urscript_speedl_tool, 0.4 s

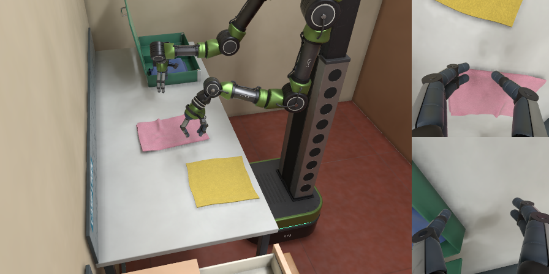R -216 1080 1717, 0 100 -1, -13 -1 -99, 111, tips 0 -64 146, 12 65 147, -12 63 147. L -46 1065 1285, -6 100 -2, -92 -6 -38, 39, tips 0 29 146, 12 -28 147, -12 -28 147. Base. Camera 1953, 0 65 76, 100 -1 0

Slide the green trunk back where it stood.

speedl(in_tool([0.005, -0.007, -0.032, 0.01, 0.00, -0.12]), a=5) # right
rq_move(53) # right
set_thumb([0.000, 0.009, 0.001]) # right
set_index([0.000, -0.012, 0.001]) # right
set_middle([0.000, -0.014, 0.001]) # right
speedl(in_tool([0.000, 0.000, 0.000, 0.00, 0.00, 0.00]), a=5) # left
rq_move(176) # left
set_thumb([0.000, 0.000, 0.000]) # left
set_index([0.000, 0.000, 0.000]) # left
set_middle([0.000, 0.000, 0.000]) # left
set_base([0.000, 0.000, 0.000])
